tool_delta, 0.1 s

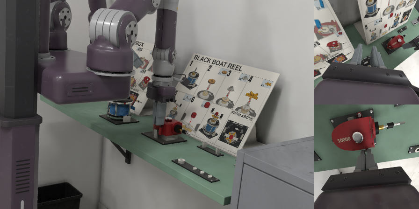R 41 437 1550, 0 100 -1, 59 -1 -81, 6. L -46 294 1812, 71 71 -5, -6 0 -100, 28. Base. Camera 511, 2 24 97, 100 -8 0

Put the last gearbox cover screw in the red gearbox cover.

R500500505500500500495 B500500500
